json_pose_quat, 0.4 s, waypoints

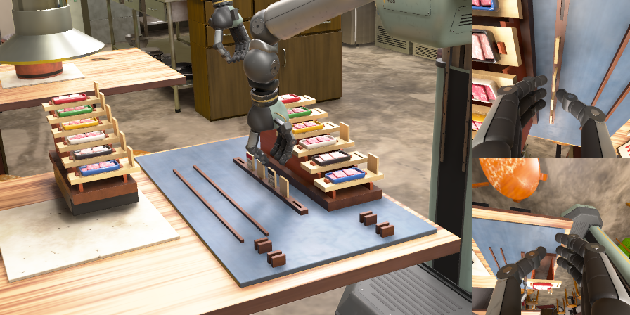R 449 -389 233, -6 25 -97, -97 -23 0, 15, tips 0 -17 145, 23 15 146, 0 15 146, -23 15 147. L 566 93 96, -15 -17 -97, 99 -2 -15, 15, tips 0 17 145, 23 -16 147, 0 -15 146, -23 -16 147. Base. Camera 1160 1335 616, -35 -87 -35, -92 39 -5
{"right": {"position": [0.449, -0.389, 0.233], "rotation": [0.083, -0.777, 0.616, 0.102], "gripper": 0.015, "thumb": [0.000, -0.017, 0.145], "index": [0.023, 0.015, 0.146], "middle": [0.000, 0.015, 0.146], "ring": [-0.023, 0.015, 0.147]}, "left": {"position": [0.566, 0.093, 0.096], "rotation": [0.007, 0.706, 0.699, -0.115], "gripper": 0.015, "thumb": [0.000, 0.017, 0.145], "index": [0.023, -0.016, 0.147], "middle": [0.000, -0.015, 0.146], "ring": [-0.023, -0.016, 0.147]}, "base": [0.000, 0.000, 0.000]}

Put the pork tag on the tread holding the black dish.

{"right": {"position": [0.449, -0.388, 0.233], "middle": [0.000, 0.016, 0.146]}, "left": {"position": [0.567, 0.092, 0.059], "rotation": [0.008, 0.705, 0.700, -0.117]}}
